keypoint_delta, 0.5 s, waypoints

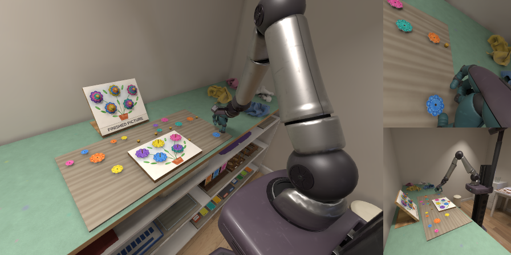R 178 491 738, 0 100 0, -31 0 95, 30, tips 16 16 107, 16 78 107, 6 43 74, -10 40 66, -22 39 59. Base. Camera 542, 5 56 83, 100 -9 0

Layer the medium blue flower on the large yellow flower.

R499544500503500496500500504t499500500i500500500m500500500r500501500l500500500 B500500500
